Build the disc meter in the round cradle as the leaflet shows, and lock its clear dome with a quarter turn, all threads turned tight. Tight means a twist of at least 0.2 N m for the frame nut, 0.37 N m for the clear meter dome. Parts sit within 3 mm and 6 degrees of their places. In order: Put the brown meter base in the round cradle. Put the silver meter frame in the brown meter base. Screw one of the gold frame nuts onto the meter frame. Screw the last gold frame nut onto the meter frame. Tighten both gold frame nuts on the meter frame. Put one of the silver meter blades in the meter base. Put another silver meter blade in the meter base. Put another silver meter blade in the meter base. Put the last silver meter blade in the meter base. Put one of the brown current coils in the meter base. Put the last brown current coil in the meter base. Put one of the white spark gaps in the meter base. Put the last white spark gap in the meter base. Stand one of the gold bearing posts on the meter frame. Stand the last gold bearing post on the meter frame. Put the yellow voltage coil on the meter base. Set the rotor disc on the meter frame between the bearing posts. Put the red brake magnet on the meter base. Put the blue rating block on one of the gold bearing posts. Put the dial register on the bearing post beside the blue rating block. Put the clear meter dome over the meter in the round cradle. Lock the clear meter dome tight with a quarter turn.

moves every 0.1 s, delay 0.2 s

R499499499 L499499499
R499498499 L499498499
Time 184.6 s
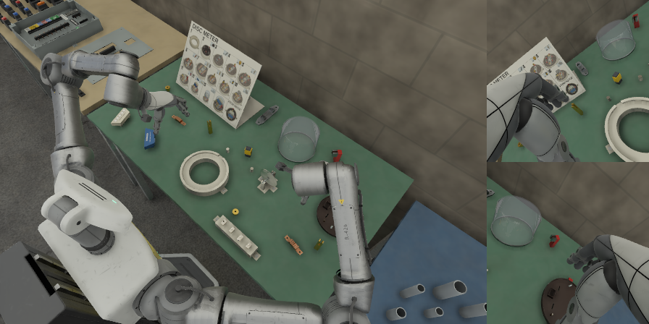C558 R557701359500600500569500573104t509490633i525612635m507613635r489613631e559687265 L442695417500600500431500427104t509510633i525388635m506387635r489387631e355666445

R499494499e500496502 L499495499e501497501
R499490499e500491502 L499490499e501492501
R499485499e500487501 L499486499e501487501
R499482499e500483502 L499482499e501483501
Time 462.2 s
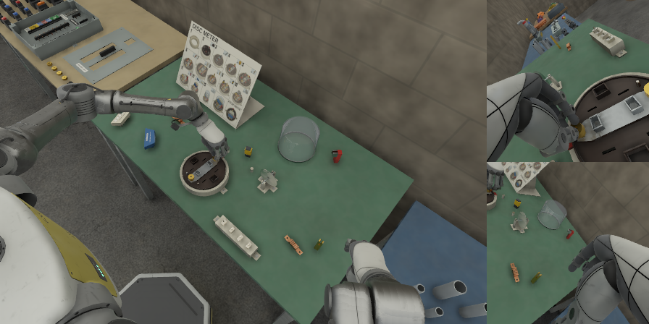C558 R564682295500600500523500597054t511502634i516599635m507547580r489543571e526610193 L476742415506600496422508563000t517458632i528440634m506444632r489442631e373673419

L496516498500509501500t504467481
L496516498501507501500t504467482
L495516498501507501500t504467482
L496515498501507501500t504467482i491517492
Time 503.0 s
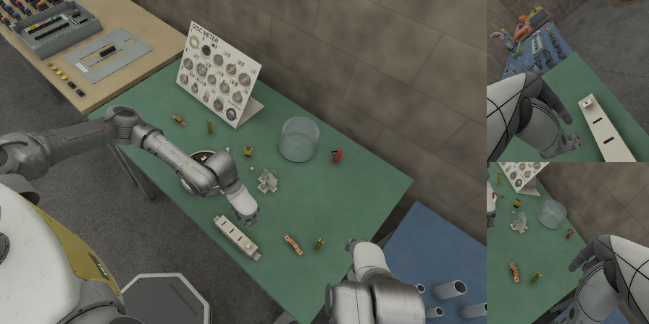C558 R565682295500600500523500597054t511502634i516599635m507547580r489543571e525610192 L503737343499600499426501568008t516466634i517432635m507453580r489456571e408683402

L506510483
L502508491
L500503497
L498500499
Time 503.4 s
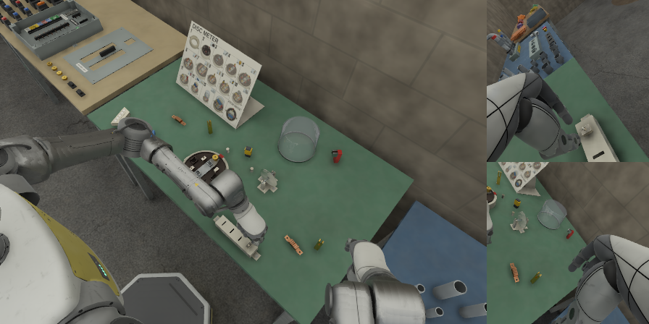C558 R564682295500600500523500597054t511502634i516599635m507547580r489543571e525610192 L509740331500600500426500568008t516466634i517432635m507453580r489456571e416687394

hold
hold
L497504498
L496509496
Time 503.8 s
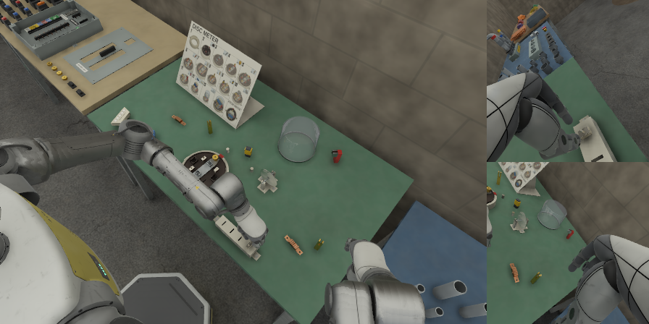C558 R564682295500600500523500597054t511502634i516599635m507547580r489543571e525610192 L509741330500600499426500568008t516466634i517432635m507453580r489456571e416688393

L496512497501501500500
L497512498
L498511499
L498509500
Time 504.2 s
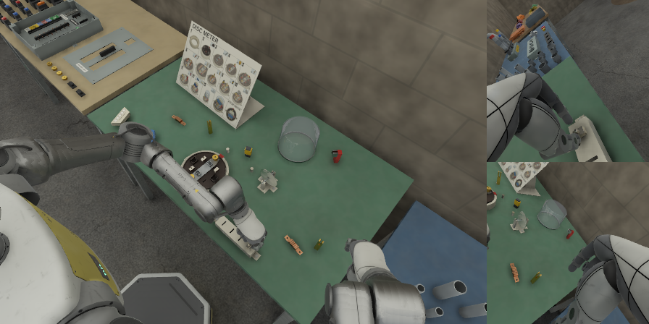C558 R564682295500600500523500597054t511502634i516599635m507547580r489543571e525610192 L508744329500600500427500568008t516466634i517432635m507453580r489456571e415690392

hold
hold
L499499500
Lt500497500i500502500
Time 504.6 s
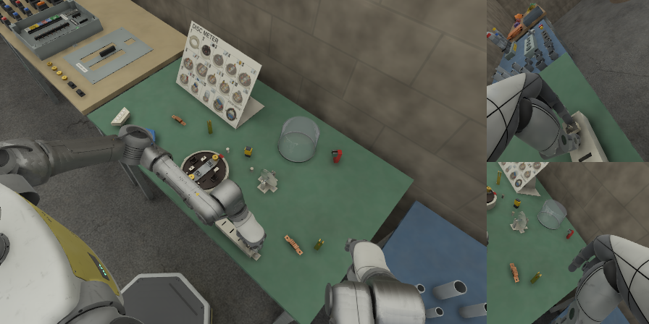C558 R564682295500600500523500597054t511502634i516599635m507547580r489543571e525610192 L508749329500600500427500568008t516466634i517432635m507453580r489456571e415691391

Lt501496500i501504500
Lt501496500
Lt500496500i500504500
Lt501496500i500504500
Lt500499500i500501500
